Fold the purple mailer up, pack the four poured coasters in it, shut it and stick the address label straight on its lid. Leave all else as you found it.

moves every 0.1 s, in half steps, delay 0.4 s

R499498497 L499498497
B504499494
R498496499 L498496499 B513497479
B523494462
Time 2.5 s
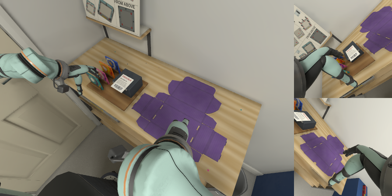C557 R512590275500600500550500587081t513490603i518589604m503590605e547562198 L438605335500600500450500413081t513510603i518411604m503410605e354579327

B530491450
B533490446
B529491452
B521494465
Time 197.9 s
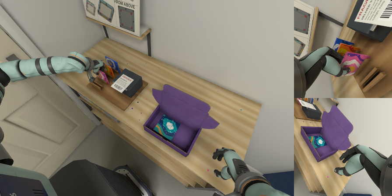C557 R548617266486599503523500597026t513520605i518559605m503558605e549606176 L425640384471594519443500418012t513473604i518450605m504449605e354588333

L501470498t499500500i500500499m500505500
L501452498t500493498i499505498m500501499
L501428494497506501500t501483493i499511495m500503497
L502412488496514502500t503473488i499516493m500506496
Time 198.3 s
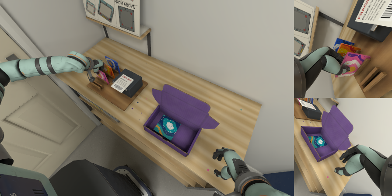C557 R548617266486599503523500597026t513520605i518559605m503558605e549606176 L425639384471594519443500418005t513471605i518453606m504453605e354588333

L505424482494522506500t503473487i499517492m500508496
L514444476491528508500
L527462465490532510500t504475488i502519491
L542472455491532511500
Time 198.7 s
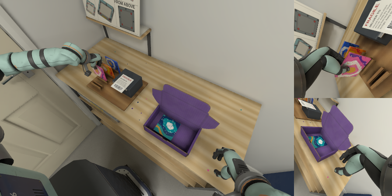C557 R548617266486599503523500597026t513520605i518559605m503558605e549606176 L425627384472594519440499420003t513469604i518455605m504454605e353582333

L559484444493532512500t503476488
L573492433495532513500
L577496429495530513500
L577498429493528512500
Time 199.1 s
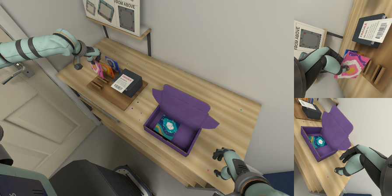C557 R548617266486599503523500597026t513520605i518559605m503558605e549606176 L430616378470593520425489435002t513468604i516454605m503454605e354574334

L578498427493530512500e586528526
L577498429496530511500
L579498430496528511500
L579498430495528513500
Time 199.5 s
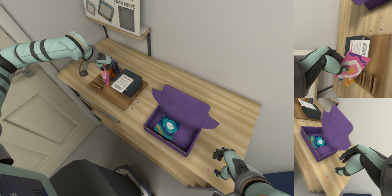C557 R548617266486599503523500597026t513520605i518559605m503558605e549606176 L446615364465591524413478455002t513468604i517455605m503454605e366579340

L577500429495530513500
L576502431496530511500
L577504433498530512500e605512486
L581510435498530515500
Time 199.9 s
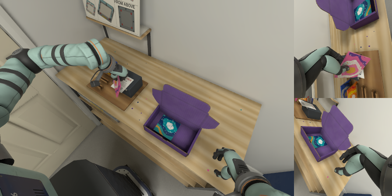C557 R548617266486599503524500597026t513520605i518559605m503558605e550606176 L464616348462588529408468477002t513468604i517455605m503454605e386583345

L581516438500530516500
L579518442502530517500
L577520445504530516500e597514452
L575522446504530516500e593518442
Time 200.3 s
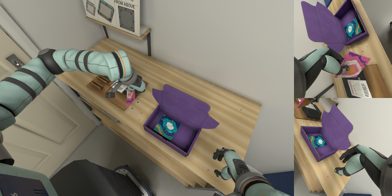C557 R548617266486599503524500597026t513520605i518559605m503558605e550606176 L482617333460584536410457499002t513468604i517455605m503454605e409584344

L576524444504530516500e590514434
L576524447506530517500e587512425
L575524449506530517500
L569522452503528515500
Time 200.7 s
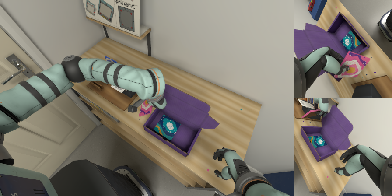C557 R548617266486599503523500597026t513520605i518559605m503558605e550606176 L500622321457577547419444518002t513468604i517455605m503454605e432585336

L540512470502518508500
L509502492
hold
hold
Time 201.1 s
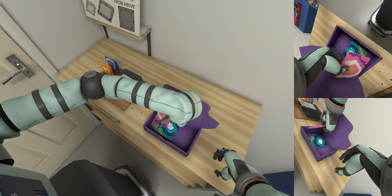C557 R548617266486599503523500597026t513520605i518559605m503558605e549606176 L518628309459569560434432533001t513468604i517455605m503454605e452587319

hold
hold
hold
L496496500
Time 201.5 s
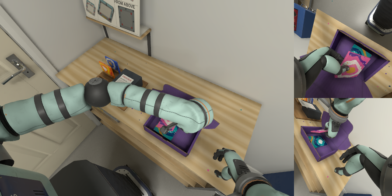C557 R548617266486599503523500597026t513520605i518559605m503558605e550606176 L522629307460567562438430536001t513468604i517455605m503454605e457587312

hold
hold
Lt502476488i499518491m501508495
hold
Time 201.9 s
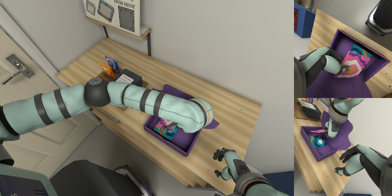C557 R548617266486599503523500597026t513520605i518559605m503558605e549606176 L522629307460567562437430535001t513468604i517455605m503454605e457587312

L496510500501502503500
L497534501501506505500
L499548502505510507500
L500552500505510507500
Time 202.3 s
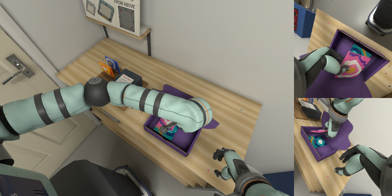C557 R548617266486599503523500597026t513520605i518559605m503558605e549606176 L522629307460567562437431535002t513468604i518455605m503454605e457587312

L498548499504506505500
L499538497
L499528497500502500500
L503518495
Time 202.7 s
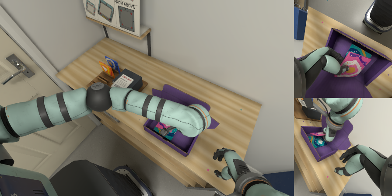C557 R548617266486599503523500597026t513520605i518559605m503558605e549606176 L522637308461564566443427537002t513468604i518455605m504454604e457591310

L503512495
L500508496
L499504497
L498500499
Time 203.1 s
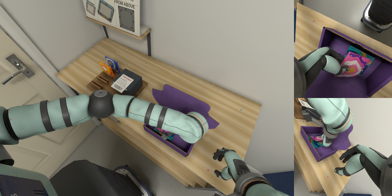C557 R548617266486599503523500597026t513520605i518559605m503558605e549606176 L523647307461563568445425537002t512468604i518455605m504453605e459595305

hold
Lt504477490i498517492m500511495
hold
hold
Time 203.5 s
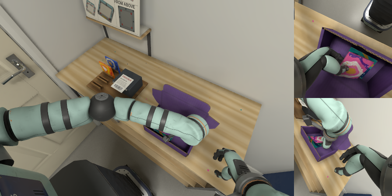C557 R548617266486599503523500597026t513520605i518559605m503558605e549606176 L524648306461563568445425537002t512468604i518455605m504453605e459596304

L495496501499500497500t503482493i498513494m501508496
L495496501496500495500t501493498i499504499m501502499
L495500501493500492500t500500499i501499500m500499500
L495504501492500486500t501501500i503499500m500498500
L493506501489500482500t501502500i501498500m500498500
L492508502488500481500t501502500i501498499m500498499
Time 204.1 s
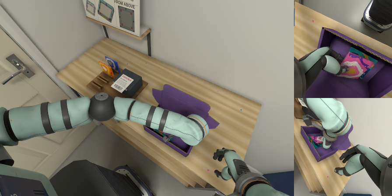C557 R548617266486599503523500597026t513520605i518559605m503558605e549606176 L524648307462563568444426537002t511469604i517455605m503453605e459596305

L494508503488500481500t501505500i500493499m500495499
L495510501488500481500t501512500i500486499m500489499
L495508501488500481500t501519500i500481499m500486499
L496504500486500480500t501514500i500486500m500483498
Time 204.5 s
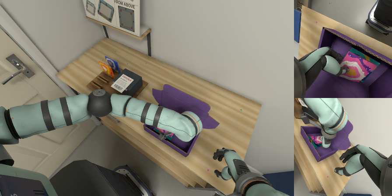C557 R548617266486599503523500597026t513520605i518559605m503558605e549606176 L523650307468570563438434542007t511470604i518453606m504450606e454599310

L499502497486500480500t501508500m500485498
L503502495488500481500t500502500i500497501m500489499
L508500493488500484500m500496500
L512500491490500485500m500505501
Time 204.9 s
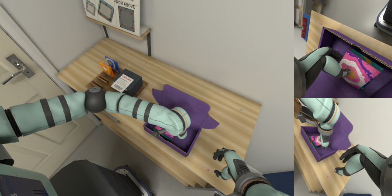C557 R548617266486599503523500597026t513520605i518559605m503558605e549606176 L523653307479580556429448548028t512481604i518440605m504440605e447603316

L513498489492500486500m500508502
L511494488493500489500
L506480494494500490500
L497460498494498490500
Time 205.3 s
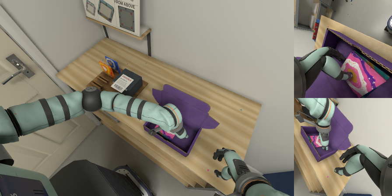C557 R548617266486599503523500597026t513520605i518559605m503558605e549606176 L525654306490587548423463552047t513488604i518433605m503425603e442607318

L483432502494486490500
L468412507494474490500
L455424518494468490500
L444446530496466491500
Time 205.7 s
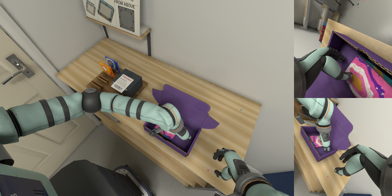C557 R548617266486599503523500597026t513520605i518559605m503558605e549606176 L528653304498590543420473554043t512488604i518433605m503433605e441609318

L434466539499464495500
L431478544499464497500
L430482545499464497500
L429482544500462496500
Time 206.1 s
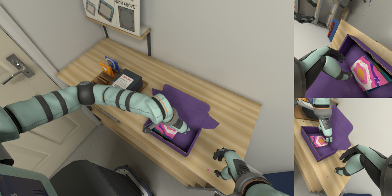C557 R548617266486599503523500597026t513520605i518559605m503558605e549606176 L522637305499592538410482541043t512488604i518433605m503433605e435606325

L429482544500462496500
L429484544499464497500e445498519
L428484546501464498500
L427484551501462498500
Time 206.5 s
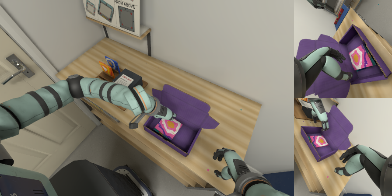C557 R548617266486599503523500597026t513520605i518559605m503558605e549606176 L508631314493593536402487515043t512488604i518433605m503433605e423605333

L426484557499462497500
L424488565502464497500
L424490569502466497500
L425492575501470498500
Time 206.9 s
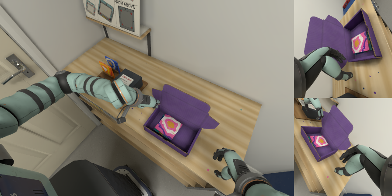C557 R548617266486599503523500597026t513520605i518559605m503558605e549606176 L492628324487593534401491487043t512488604i518433605m503433605e410604338

L428494578503472499500e428486501
L431496580503474499500e433488496
L433496581503476499500e435484493
L433496581503476499500
